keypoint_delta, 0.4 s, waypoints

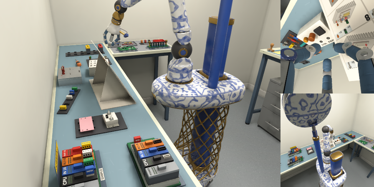R -195 338 1372, -34 90 26, -81 -15 -56, 29, tips 0 -22 147, 20 11 147, -20 11 147. Base. Camera 578, 0 45 89, 100 0 0

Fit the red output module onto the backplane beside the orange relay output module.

R468565640485494502485483527i500500500m500500500 B500499500
